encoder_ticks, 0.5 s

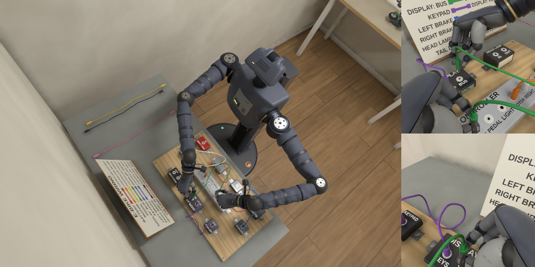R joints 85 -9 -92 57 76 -38 63, 587 273 95, -21 52 -83, 94 35 -1, 0, tips 14 36 124, 16 58 126, 6 44 67, -10 40 60, -20 38 55. L joints 78 89 -86 108 122 -46 0, 459 327 104, -16 -54 -83, -96 27 2, 0, tips 15 -35 124, 17 -56 126, 7 -45 63, -10 -43 56, -21 -38 54. Torso joints 644. Base. Camera 857 462 1448, -33 -31 -89, -84 53 12
3010,1943,997,2694,2916,1611,2759,0,14,36,124,16,58,126,6,44,67,-10,40,60,-20,38,55,2934,3058,1072,3277,3438,1530,2044,0,15,-35,124,17,-56,126,7,-45,63,-10,-43,56,-21,-38,54,644,0,0,2048

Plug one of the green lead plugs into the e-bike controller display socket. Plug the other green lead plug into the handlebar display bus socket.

3001,1946,991,2696,2900,1625,2769,0,18,62,112,21,34,115,6,44,67,-10,41,60,-20,38,55,2926,3056,1066,3277,3437,1543,2036,0,18,-60,113,21,-30,112,7,-45,63,-11,-42,56,-20,-38,54,644,0,0,2048
